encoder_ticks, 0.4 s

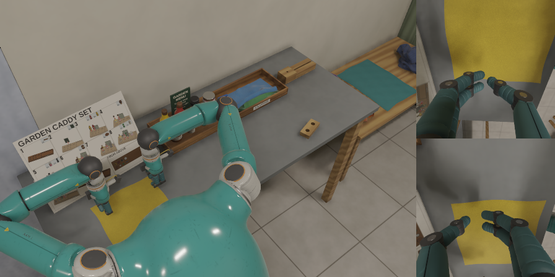R joints 98 57 -64 126 -89 93 90, 379 -100 897, 0 1 -100, -100 -1 0, 20, tips 0 -36 146, 12 1 142, -12 1 142. L joints 101 58 -68 126 -88 91 -89, 381 100 898, 0 0 -100, -100 0 0, 4, tips 0 11 146, 12 -10 146, -12 -10 146. Torso joints 415. Base. Camera -421 243 2074, 54 -39 -74, -59 -81 0
3158,2693,1318,3487,1035,3112,3077,20,0,-36,146,12,1,142,-12,1,142,3199,2708,1272,3486,1049,3078,1033,4,0,11,146,12,-10,146,-12,-10,146,415,0,0,2048

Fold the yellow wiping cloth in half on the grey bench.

3158,2694,1318,3488,1035,3112,3077,20,0,-36,146,12,1,142,-12,1,142,3199,2708,1272,3486,1050,3079,1034,4,0,11,146,12,-10,147,-12,-11,147,415,-1,14,2048
